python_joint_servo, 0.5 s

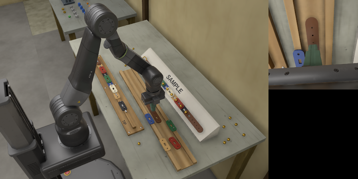R joints -5 38 103 0 38 -84, 478 -32 38, 0 0 -100, 100 -2 0, 0. Torso joints 477. Base. Camera 83 -791 1020, 26 67 -70, 91 -41 -5
arm.servo_j([-0.080, 0.671, 1.799, 0.003, 0.669, -1.472])
arm.gripper.move(0.000)
torso.move(0.477)
base.move(0.000, 0.000, 0.000)

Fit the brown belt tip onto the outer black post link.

arm.servo_j([-0.101, 0.662, 1.794, 0.003, 0.683, -1.451])
arm.gripper.move(0.035)
